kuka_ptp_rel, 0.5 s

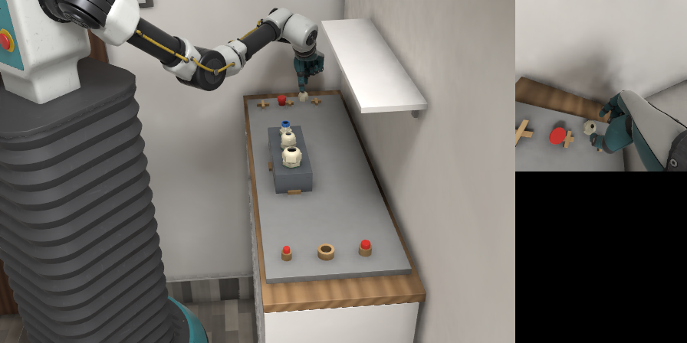R joints 42 6 59 21 -68 -29, 649 -245 66, 1 -1 -100, 92 40 0, 22, tips 15 21 125, 15 72 126, 6 44 74, -10 40 66, -22 39 60. Torso joints 440. Base. Camera -677 -1158 796, 65 54 -54, 62 -78 -3

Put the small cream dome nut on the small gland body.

PTP_REL {A1 -0.34, A2 -0.53, A3 -5.73, A4 -0.15, A5 6.10, A6 -0.88}
GRIP(21.6)
